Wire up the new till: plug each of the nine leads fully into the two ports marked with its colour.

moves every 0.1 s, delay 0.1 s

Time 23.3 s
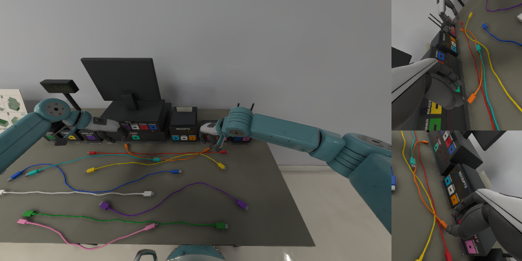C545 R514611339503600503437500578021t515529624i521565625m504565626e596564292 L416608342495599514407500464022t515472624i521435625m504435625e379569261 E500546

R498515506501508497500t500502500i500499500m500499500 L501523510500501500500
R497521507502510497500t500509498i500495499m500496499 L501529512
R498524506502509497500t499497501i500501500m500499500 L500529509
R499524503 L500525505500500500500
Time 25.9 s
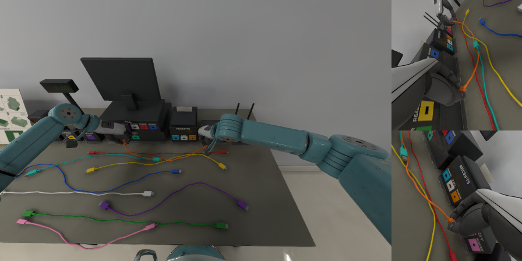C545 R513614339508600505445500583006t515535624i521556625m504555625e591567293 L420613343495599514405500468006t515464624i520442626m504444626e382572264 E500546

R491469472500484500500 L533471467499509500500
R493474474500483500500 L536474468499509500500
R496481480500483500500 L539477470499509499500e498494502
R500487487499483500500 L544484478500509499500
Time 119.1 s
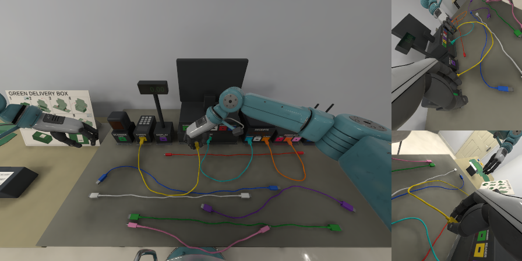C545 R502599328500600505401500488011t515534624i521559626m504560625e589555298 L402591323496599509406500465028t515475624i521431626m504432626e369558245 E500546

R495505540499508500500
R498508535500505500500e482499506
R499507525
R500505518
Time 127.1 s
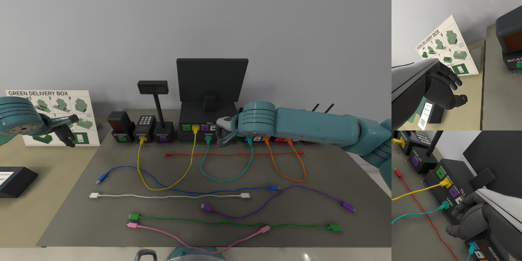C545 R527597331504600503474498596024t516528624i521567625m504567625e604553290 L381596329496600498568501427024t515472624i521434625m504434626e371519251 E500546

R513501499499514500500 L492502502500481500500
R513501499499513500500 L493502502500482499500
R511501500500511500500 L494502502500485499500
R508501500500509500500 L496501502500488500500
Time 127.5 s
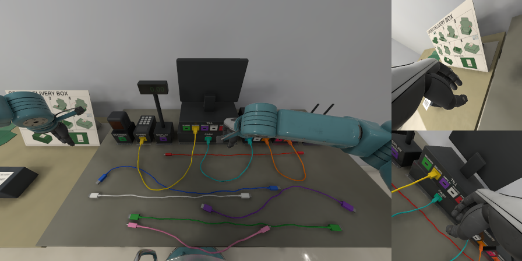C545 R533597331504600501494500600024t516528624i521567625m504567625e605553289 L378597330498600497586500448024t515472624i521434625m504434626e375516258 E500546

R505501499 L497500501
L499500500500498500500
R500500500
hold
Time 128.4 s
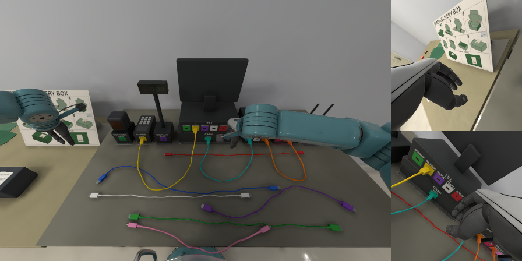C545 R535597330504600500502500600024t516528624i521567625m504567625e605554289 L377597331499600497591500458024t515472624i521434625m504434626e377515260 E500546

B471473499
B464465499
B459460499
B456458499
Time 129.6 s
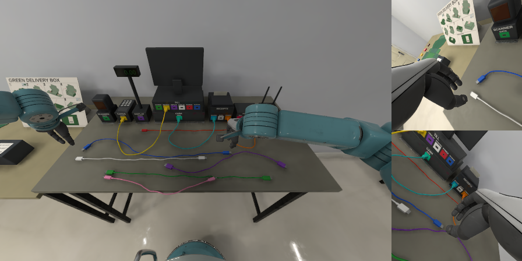C545 R535597331504600501502499600024t516528624i521567625m504567625e604554290 L377597331498600497591500458024t515472624i521434625m504434626e376516261 E500546

hold
hold
hold
hold
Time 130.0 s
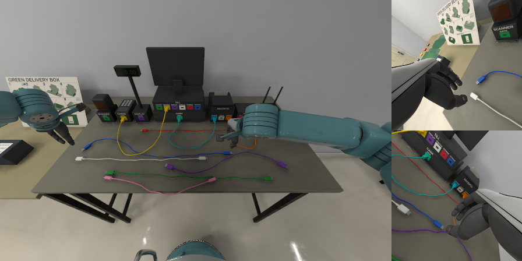C545 R535597331504600500502500600024t516528624i521567625m504567625e605554289 L377597331499600497591500458024t515472624i521434625m504434626e376516261 E500546

R500506504 L495506509
R501512509 L491513519
R501519513 L487519529
R501522515 L484522533
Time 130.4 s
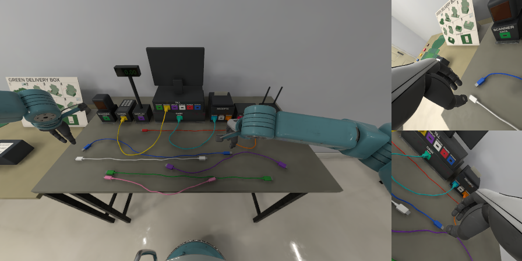C545 R535600332504600500502500600024t516528624i521567625m504567625e605555289 L375600335499600497591500458024t515472624i521434625m504434626e378516265 E500546

R501520513 L486519530
R501514510 L490514522
R501507505500500500500 L494507512
hold
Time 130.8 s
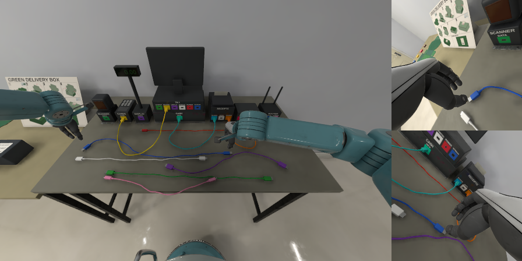C545 R536608338504600500502500600024t516528624i521567625m504567625e604559289 L370608347499600496591499458024t515472624i521434625m504434626e384521275 E500546

R500500500 L500500500
hold
hold
hold
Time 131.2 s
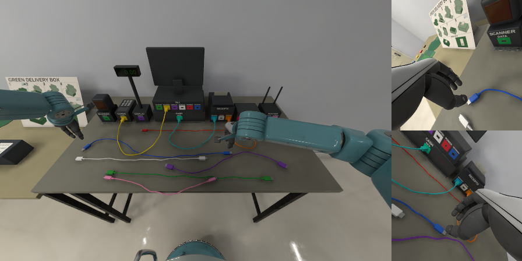C545 R536608338504600500502500600024t516528624i521567625m504567625e603559289 L369608348499600497591500458024t515472624i521434625m504434626e385522276 E500546

L499500500
L499500501
hold
hold
hold
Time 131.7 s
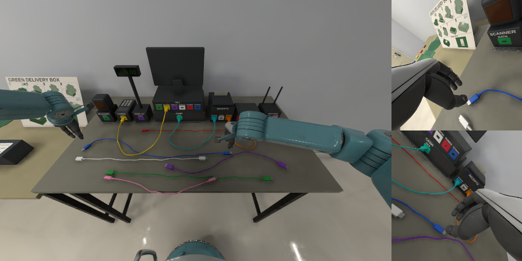C545 R536608338504600500502500600024t516528624i521567625m504567625e603559289 L369608348499600497591500458024t515472624i521434625m504434626e385522276 E500546

R499515501t499499500 L500515499499500501500
R499530502t500506499i500496499m500497499 L500530499499499501500
R500536502500499500500t499500501i500498500m500498500e497514497 L500536500
R500532501t500505499i500497499m500498499e498511497 L500531501
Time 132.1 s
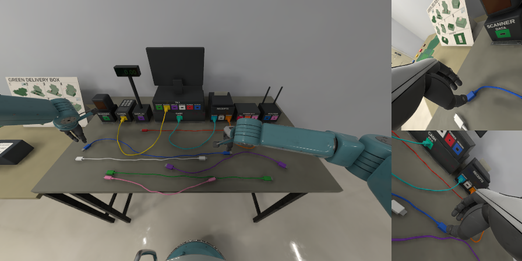C545 R536616339504600500501500600020t516530624i521565625m504565625e603562288 L369616348498600496591500459024t515472624i521434625m504434626e386525279 E500546

R500524500t501513497i500491498m501495499 L500524499e508510510
R500516499t500501500i500499500m501500500 L500516499e509504510
R500508500t500501500i500500501m500499500 L500507500e506500506
Rt500492502i500505502m500502501
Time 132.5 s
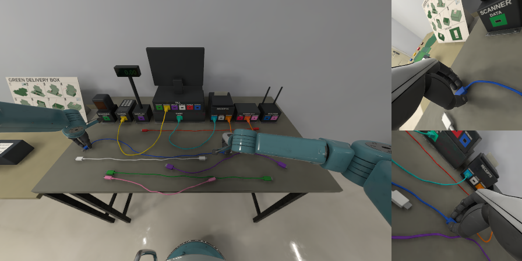C545 R536624339504600500501499600011t515535623i521561624m505563624e602566288 L369625348498600496591500459024t515472624i521434625m504434626e389530284 E500546

R501505500t500491502
Rt500491502i500502500
Rt500497501
Rt500501500 L500501500
Rt500506500i500496500m500495500 Lt500496501i500505500m500506500
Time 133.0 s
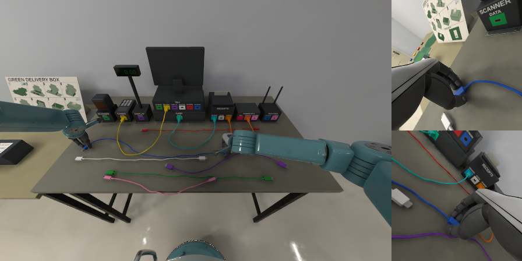C545 R536625339504600500501500600021t515528624i521564625m504564625e602566287 L369625347498600496591500459024t515472624i521434625m504434626e390529284 E500546

R500501500 L500500500
Rt500506500i500495500m500495500 Lt500496500i500506500m500506500
Rt500506500i500495500m500495500 L500500500t500494500i500506500m500506500
Rt500507499i500495500m500495500 Lt500494500i500506500m500506500
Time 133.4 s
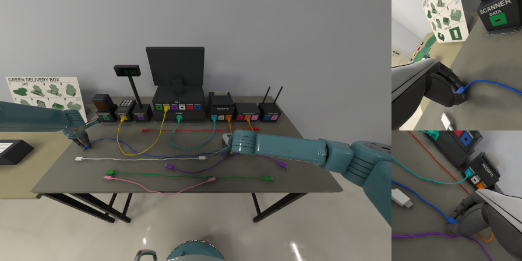C545 R536625339504600500501500600013t515531625i521560625m504559625e602566287 L369625347498600496591500459014t515469625i521439626m504440626e390529284 E500546

Rt500503499i500499500m500499500 Lt500500499i500506500m500501500
Rt501510497i500496498m500498498 Lt500493497i499505498m500503498
R500501500t502518494i499492496m500496497 Lt501485495i499509496m500505497
R500499500t503523492i499488495m500494497 L500498501t502478492i499511494m500507496
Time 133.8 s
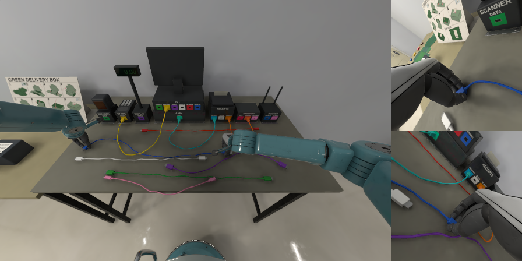C545 R536625339504600500501500600011t515532625i521558625m504558625e602566287 L369625347498600496591500459011t515468624i521443626m504442626e390529284 E500546

R500496500 L500492501t502479493
R500490501t502520493 L501483499500501500500i499512495
R500482500m500493497 L501474497500504500500
R499475499500498500500 L502470495500508500500
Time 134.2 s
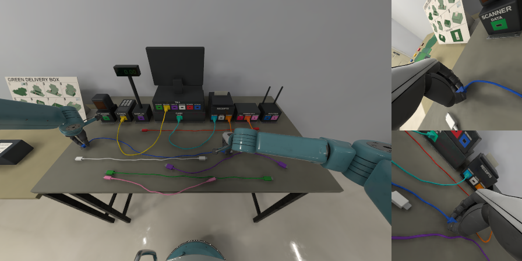C545 R536622339504600500501500600009t515534624i521558625m504558625e602565287 L369620347498600496591500458009t515466624i521442625m503443625e389527282 E500546

R498471497500494500500 L503471492500514500500
R497472495500491500500 L505474490500517500500
R495474495500489500500 L505478489499518500500
R495476495499489500500e506484500 L505480490499519500500
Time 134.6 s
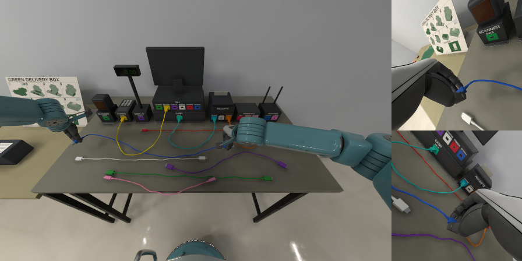C545 R535611337504600501491500600009t515534624i521558625m504557625e604560288 L371608344497600497580500440009t515466624i520442625m503443625e383519273 E500546

R495478495499489500500e506484500 L505481490500519500500
R495480495500488500500e506487499 L505482489500518499500
R495481494500488500500e505489499 L505483489500518499500
R495481495500489500500 L505483489500518500500
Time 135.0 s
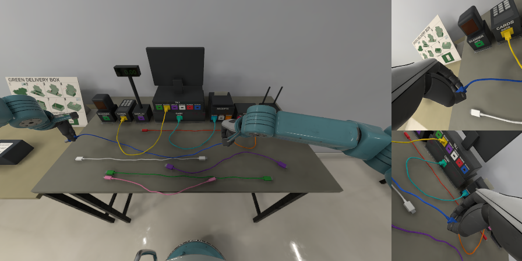C545 R533602335504600501474500597009t515534624i521558625m504557625e607554288 L373600339496600497560500420009t515466624i520442625m503443625e376516260 E500546

R495481495500489500500 L505483489499519500500
R495481495500488501500 L505482489499519500500
R495481495500488501500 L505482490500518500500
R495482495500489500500 L505483489500518500500
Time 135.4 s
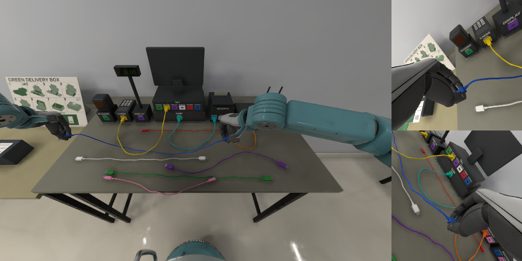C545 R530594333503600502458500591009t515534624i521558625m504557625e609550287 L375593335496600498536500407009t515466624i520442625m503443625e371516248 E500546

R495482495499489500500 L505483489499519500500
R495483495499490500500 L504484491499517500500
R496486496500492500500 L503487493500513500500
R498492497500495500500 L502492495500509500500e499499491
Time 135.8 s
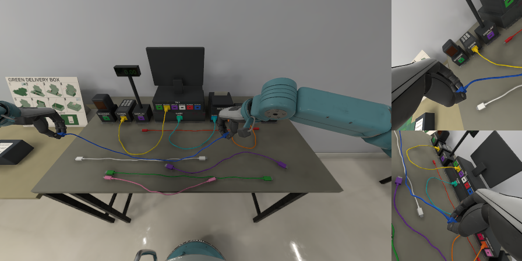C545 R528586331503600502445500583009t515534624i521558625m504557625e610546287 L377586331495600499512500401009t515466624i520442625m503443625e369518239 E500546

R499496499 Le500498496
R500499500500499500500
Rt501520493
hold
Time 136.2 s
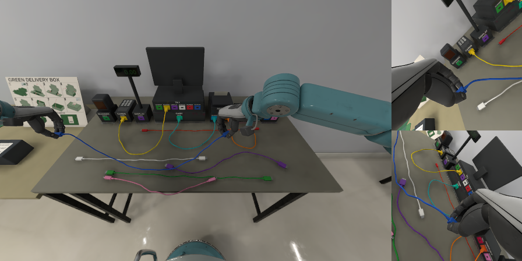C545 R528585330503600502442500581009t515534624i521558625m504557625e610545287 L377585330495600499506500400009t515466624i520442625m503443625e369518237 E500546

Lt500480493m501506498
B501500500
B506496500
R500500501 B515488500
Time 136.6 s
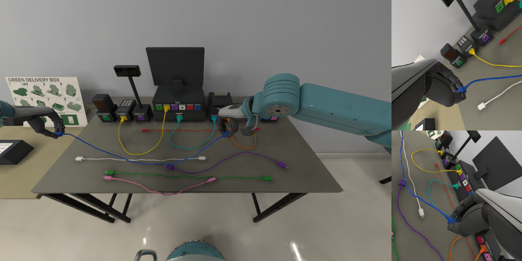C545 R528585330503600502442500581009t514534624i521558625m504558625e610545287 L377585330495600499506500400009t514466624i520442625m504442626e369518237 E500546

B526480501
B535472501
B542466501
B546463501
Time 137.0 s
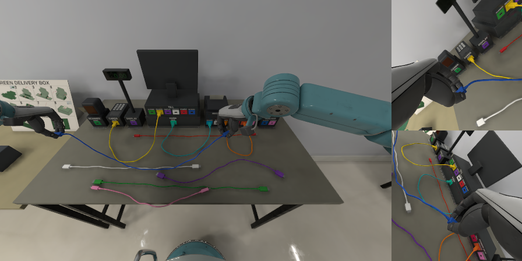C545 R528585330503600502442500581009t514534624i521558625m504558625e608545285 L377585330495600499506500400009t514466624i520442625m504442626e367518234 E500546

B546464501
B543466501
B537470501
B529477500
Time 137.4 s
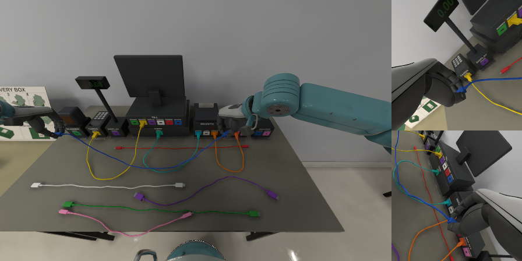C545 R528585330503600502442500581009t514534624i521558625m504558625e608545284 L377585330495600499506500400009t514466624i520442625m504442626e367518234 E500546

B519485500
B508494500
hold
Lt502481493m500508496
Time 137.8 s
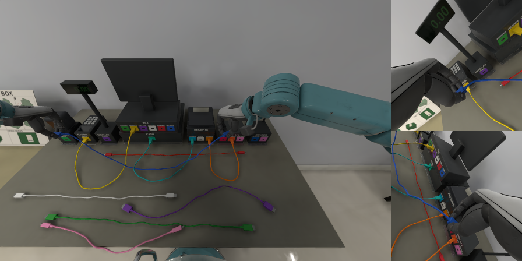C545 R528585330503600502442500581009t514534624i521558625m504558625e610545286 L377585330495600499506499400009t514466624i520442625m504442626e368518236 E500546

hold
hold
hold
hold
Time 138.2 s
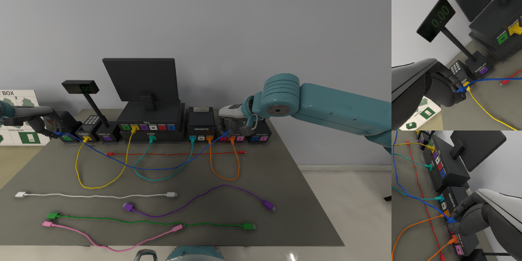C545 R528585330503600502442500581009t514534624i521558625m504558625e610545287 L377585330495600499506500400009t515466624i520442625m503442625e369518236 E500546

hold
hold
hold
hold
hold
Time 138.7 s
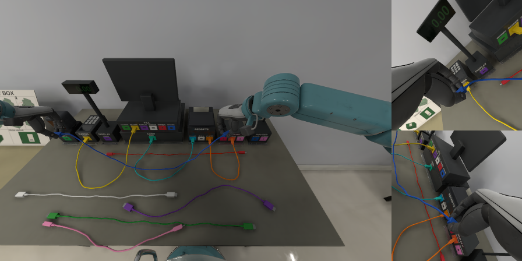C545 R528585330503600502442500581009t514534624i521558625m504558625e610545287 L377585330495600499506500400009t515466624i520442625m503442625e369518237 E500546

Le496514497
Le493527496
Le493532496
Le495531498
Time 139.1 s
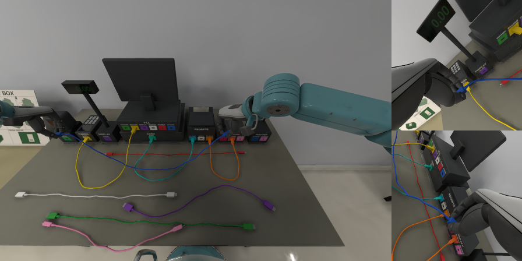C545 R528585330503600502442500581009t514534624i521558625m504558625e610545287 L377585330495600499506500400009t515466624i520442625m503442625e367524236 E500546

Le497526499
Le498519498
hold
Le499509500
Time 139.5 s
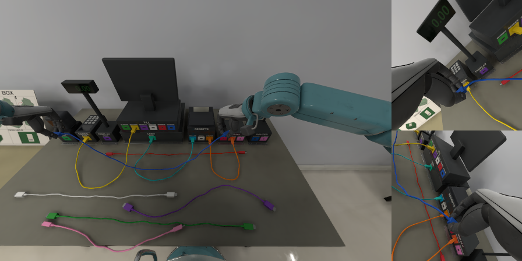C545 R528585330503600502442500581009t514534624i521558625m504558625e610545287 L377585330495600499506500400009t515466624i520442625m503442625e366534235 E500546

R504503500500498500500 L508502500500504500500
R509504501500495500500 L519501502500508500500
R515506501500492500500 L529503501499513500500
R518508500500490500500t500519493 L535503501500516500500
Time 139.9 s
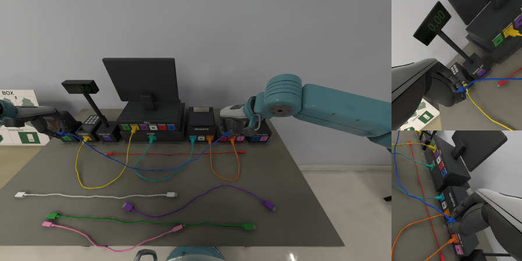C545 R530585330503600502439500579009t514534624i521558625m504558625e612546285 L381585330495600500501500400009t515466624i520442625m503442625e366538235 E500546

R520509501500489500500 L539504501500518500500
R520509501500489500500 L540503501500518500500
R520509501500489500500 L540503502500518499500
R520509501500489500500 L539504502500518499500
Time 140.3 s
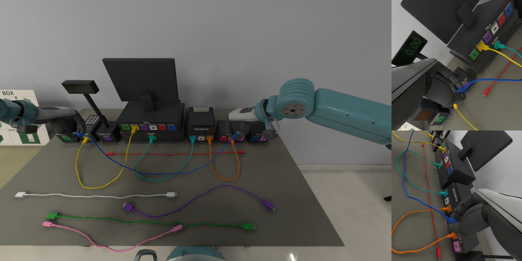C545 R538589331503600503427500569009t514534624i521558625m504558625e618547279 L396586331495600501476500403009t515466624i520442625m503442625e367548240 E500546

R520509501500489500500 L540504501500518500500
R520510500500489500500 L540504501500519500500
R520510500500489500500 L540504502500519500500
R520509501500489500500 L539504502499518499500
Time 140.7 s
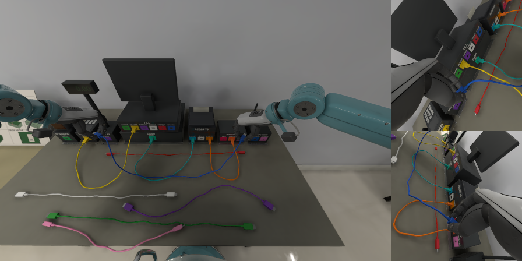C545 R546593331502600503417500556009t514534624i521558625m504558625e622548273 L414588331496600502450500413009t515466624i520442625m503442625e371559249 E500546

R520509501500489500500 L539503502499518499500
R520509501500489500500 L539504501500518500500
R519510501500489500500 L540504501500518500500
R519510501500489500500 L540504502500518500500
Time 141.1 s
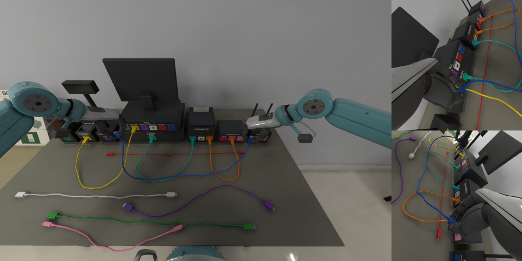C545 R555597331501600504409500542009t514534624i521558625m504558625e625549269 L430590332497600503429499430009t515466624i520442625m503442625e377566259 E500546

R519511502500488499500 L539503502500518499500
R519512503500488499500 L538504502500518499500
R518514504500489500500 L538505503500518500500
R518516505500489500500e498503502 L537506504500518500500
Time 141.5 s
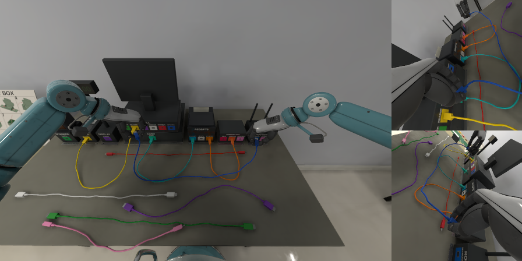C545 R563602332501600504403500526009t514534624i521558625m504558625e625551268 L447591333498600503413500451009t515466624i520442625m503442625e386571270 E500546

R517519507500489499500 L535507506500518499500
R515522509500489499500 L533509507500518499500
R513525511500490500500 L531511510501518500500
R512525514500491500500t502519493m501492496 L529513512501517500500
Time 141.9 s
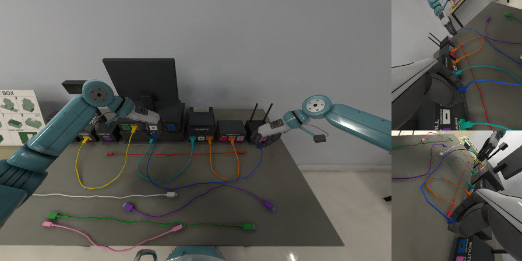C545 R570610335501600504400500510009t514534624i521558625m504558625e623554271 L462594335499600503403500476009t515466624i520442625m503442625e397574280 E500546

R508520516500494500500 L523513515500515500500
R504513516500497499500 L517512518500511500500
R502507514501499499500 L509509518500506500500
R501504511 L503506515
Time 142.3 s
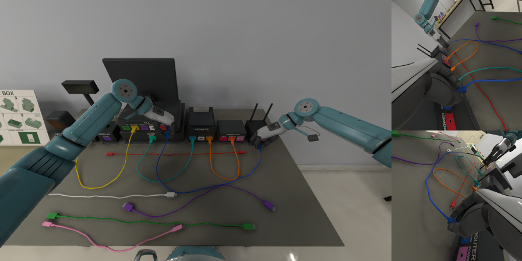C545 R573618341500600503400500501009t514534624i521558625m504557625e617558277 L472600342500600504400500498009t515466624i520442625m503442625e409574288 E500546

R500502507 L500503510
hold
hold
hold
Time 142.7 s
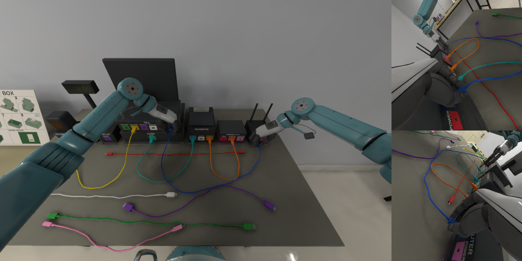C545 R574619345500600504400500500009t514534624i521558625m504557625e615559279 L473601346500600504400500500009t515466624i520442625m503442625e413573291 E500546

hold
R499500502500498500500 L500501501501502500500
R499500504500497500500 L501501503501504499500
R499499505 L501500504
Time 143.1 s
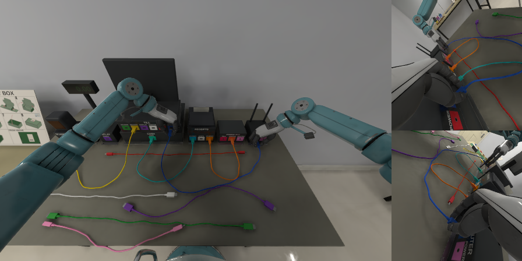C545 R574619345500600504400500499009t514534624i521558625m504557625e614559280 L473602346500600504400500501009t515466624i520442625m503442625e413573291 E500546

R500500504499499500500 L500499504
R499500503 L500500504
R500500503 L500500504
hold
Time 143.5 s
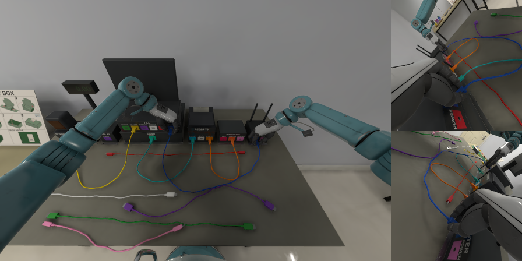C545 R573619347500600503400500497009t514534624i521558625m504557625e612559282 L474602348501600505400501503009t515466624i520442625m503442625e414572292 E500546

R500500502
hold
Lt500481493i500512496m501506498
hold
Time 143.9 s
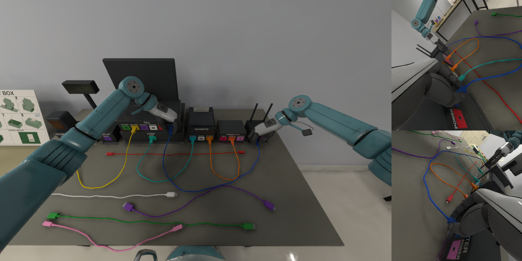C545 R573619347500600503400500497009t515534624i521558625m505557625e611559282 L474601348501600505400501503009t515466624i520442625m503442625e415572292 E500546

hold
R501500505501497499500t502526490i499484493m500490495 L499501505501503500500t501474489i499517493m501509495
R501500509502494499500t502527489i499483493 L498501509501506500500t502473488m501510495
R501500511504494500500 L498501510503506500500i499518492
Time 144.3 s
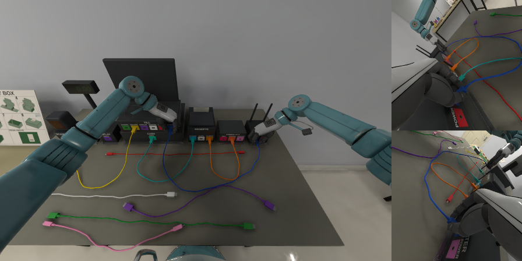C545 R573619348501600504400501494009t515534624i520558625m504557625e611559283 L473602350501600505400501506009t515466624i521442625m504442625e415571293 E500546

R502501510506496500500t502527489i500482492 L498501510505504500500
R503500511506498500500 L497501510506502500500
R503500512505500500500 L497502511505500500500
R503500512505500500500t501528488i499482492m500491496 L497502510504499500500t499475489m500511495
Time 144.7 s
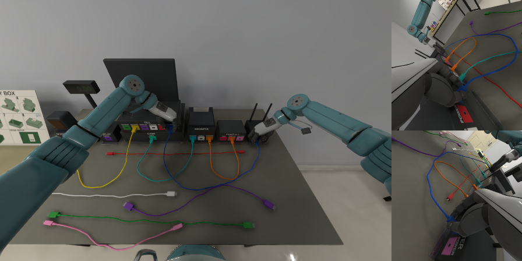C545 R574620350500600509401501488008t517535624i521559625m504558625e609560285 L473602352502599511401501512008t517464623i521441626m505442626e416571294 E500546

R503501509504500500500 L496501509503499500500
R503501510503501500500 L496502510
R503501511 L496502511t501475489i499521491
R502501512
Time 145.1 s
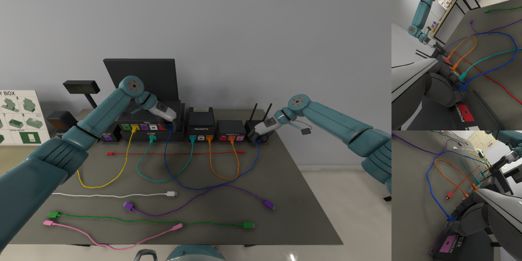C545 R574620352499599512401501488008t518537624i521560625m504559625e609560285 L473602353503599513401501512008t518464623i521440626m505441626e416571294 E500546

L496502511502499501500
hold
hold
R501500506501501500500t500514495i500490497m501495498 L498501505500499500500t499487496i499511497m500506498
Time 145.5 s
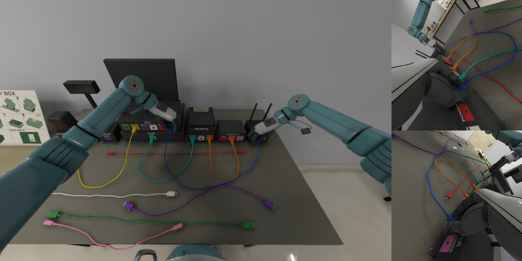C545 R574620352499599512401501487008t518537624i521560625m504559625e609560286 L473602353502599513401501513008t519463623i522440626m505441626e416571294 E500546

R500500501500500500500t499500500i500499500m500499500 L500501501500500500500t500501500i500501500m500501500
R500500501t500499500i500501500m500501500e503496498 L500501500i500499500m500499500
R500501501t500499500i499502500m499502500e502496499 Lt500501500i500498500m500498500
Rt500499500i500502500m500503500 Lt500501499i500498499m500498499
